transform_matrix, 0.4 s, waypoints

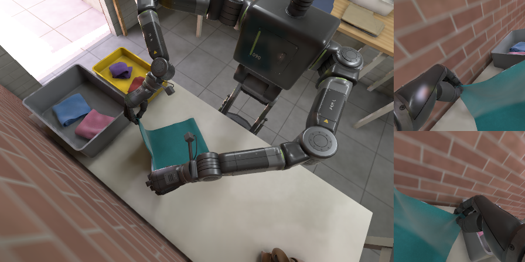R 541 -274 214, 39 14 -91, 86 -42 30, 0, tips 15 50 120, 28 54 125, 4 56 125, -12 50 121, -28 52 109. L 661 -66 214, 11 -39 -91, -84 45 -30, 0, tips 15 -48 121, 16 -58 126, 3 -52 124, -12 -49 122, -28 -51 109. Base. Camera 713 95 892, -38 -21 -90, -60 79 7
right matrix: 0.346 0.855 0.386 0.541 0.894 -0.425 0.140 -0.274 0.284 0.297 -0.912 0.214; gripper: 0.000; thumb: 0.015 0.050 0.120; index: 0.028 0.054 0.125; middle: 0.004 0.056 0.125; ring: -0.012 0.050 0.121; little: -0.028 0.052 0.109
left matrix: -0.524 -0.844 0.112 0.661 -0.804 0.446 -0.394 -0.066 0.282 -0.296 -0.912 0.214; gripper: 0.000; thumb: 0.015 -0.048 0.121; index: 0.016 -0.058 0.126; middle: 0.003 -0.052 0.124; ring: -0.012 -0.049 0.122; little: -0.028 -0.051 0.109
base: 0.000 0.000 0.000

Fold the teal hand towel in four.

right matrix: 0.369 0.846 0.383 0.500 0.884 -0.447 0.136 -0.251 0.286 0.289 -0.914 0.203; thumb: 0.020 0.072 0.107; index: 0.020 0.038 0.117; middle: 0.004 0.047 0.121; little: -0.027 0.053 0.109
left matrix: -0.525 -0.845 0.106 0.615 -0.802 0.449 -0.393 -0.036 0.285 -0.292 -0.913 0.204; thumb: 0.019 -0.072 0.108; index: 0.020 -0.036 0.117; middle: 0.004 -0.045 0.120
base: 0.000 0.000 -0.001
